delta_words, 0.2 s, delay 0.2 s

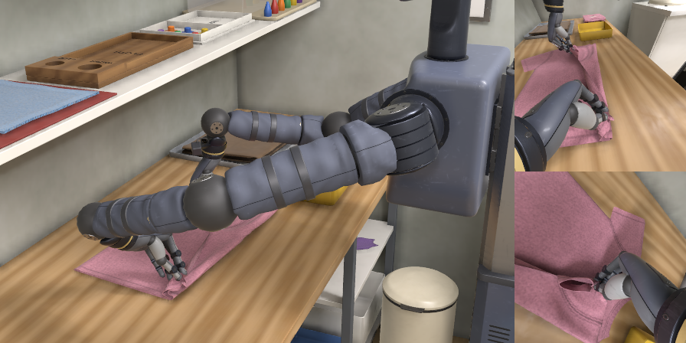R -117 761 1586, 44 88 -17, -82 47 34, 0, tips 13 41 124, 22 51 126, 3 51 125, -12 47 122, -28 49 110. L -178 756 1258, 52 84 -17, -31 0 -95, 0, tips 14 -37 125, 22 -50 126, 6 -51 125, -12 -47 122, -27 -49 109. Base. Camera 798, -1 39 92, 100 2 0

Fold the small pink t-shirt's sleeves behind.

R right 0 tipaway 0t507538478i496476488m502489494r500501500l500500500 L left 2 up 1 near 1 tipaway 0t504472486i498511494m499503497r500495500l499496501
